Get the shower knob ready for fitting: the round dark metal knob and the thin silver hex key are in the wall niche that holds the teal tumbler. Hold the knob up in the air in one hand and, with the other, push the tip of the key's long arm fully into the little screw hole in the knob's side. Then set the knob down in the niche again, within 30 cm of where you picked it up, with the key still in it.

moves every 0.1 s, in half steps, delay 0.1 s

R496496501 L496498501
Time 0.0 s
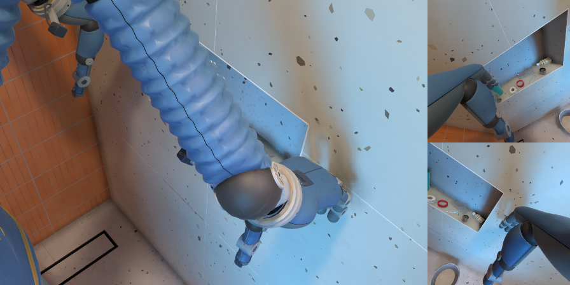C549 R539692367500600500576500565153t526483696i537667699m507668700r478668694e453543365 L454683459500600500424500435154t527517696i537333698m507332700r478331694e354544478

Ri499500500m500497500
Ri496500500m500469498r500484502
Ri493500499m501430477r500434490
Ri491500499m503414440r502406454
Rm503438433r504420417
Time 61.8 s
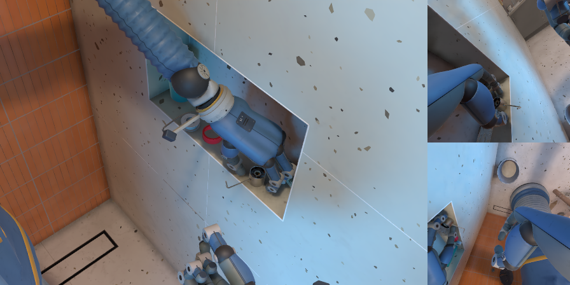C549 R504727379457496590483598497007t530552676i532599679m511570619r481564606e500624244 L537742434519597513412511547061t526470698i541383700m511384699r482435604e420608472

hold
Lt500501501
Lt500500501
hold
L492500502
hold
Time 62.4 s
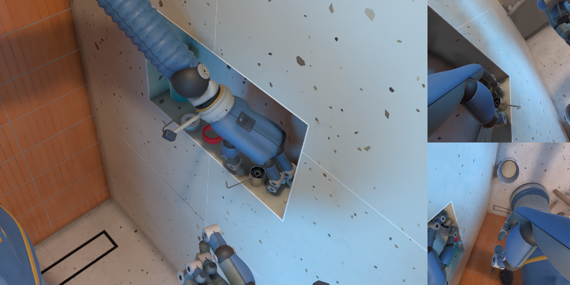C549 R504727379457496590483598497007t530552676i532599679m511570619r481564606e500624244 L537742434519597513412510547061t526470698i541383700m511383699r482436606e420608472

hold
Lt500501500
hold
L496496499
L491474496
L485444491
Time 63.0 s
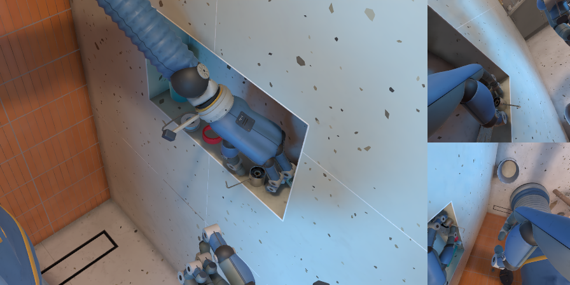C549 R504727379457496590483598497007t530552676i532599679m511570619r481564606e500624244 L537742434519597513412510547060t526469698i541383700m511383699r482436606e420608472

L473422484t500498500
L460424479
L442444473
L431464470e478462510
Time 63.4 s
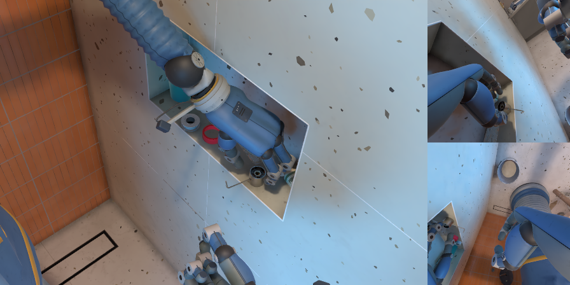C549 R504727379457495590483598497007t530552676i532599679m511570619r481564606e500624244 L534731431520597514412512547060t526468698i541383700m511383699r482436606e416598473

L420476466e477478524
L416480467e477482524
L416482467e478480520
L418484467e482478511
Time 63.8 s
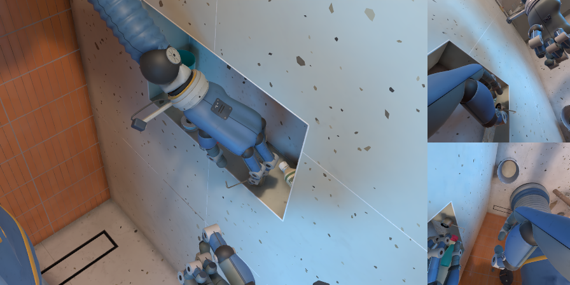C549 R504727379457496590483598497007t530552676i532599679m511570619r481564606e500624244 L522725426521597514412512546059t526468698i541383700m511383699r482436606e409594481

L440488476e493482498
L466496488e502484483
hold
hold
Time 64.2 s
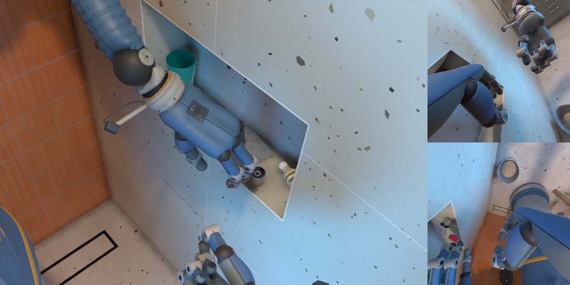C549 R504727379457496590483598497007t530552676i532599679m511570619r481564606e500624243 L512722421521597514412512546059t526468698i541383700m511383699r482436606e405593486

hold
hold
hold
hold
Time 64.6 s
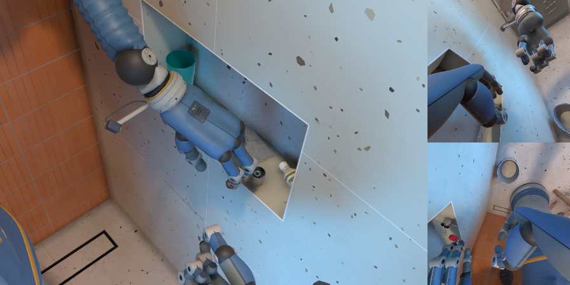C549 R504727379457496590483598497007t530552676i532599679m511570619r481564606e500624244 L512723421519597513412511547059t526468698i541383700m511383699r482436606e405591485

hold
hold
hold
hold
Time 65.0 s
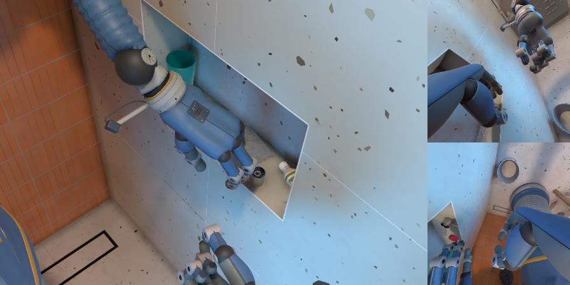C549 R504727379457496590483598497007t530552676i532599679m511570619r481564606e500624244 L512723421519597513412511547059t526468698i541383700m511383699r482436606e405591484

hold
hold
hold
hold
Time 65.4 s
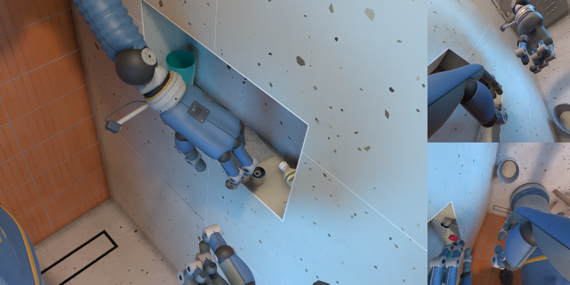C549 R504727379457496590483598497007t530552676i532599679m511570619r481564606e500624244 L512723421519597513412511547059t526468698i541383700m511383699r482436606e405591484

done
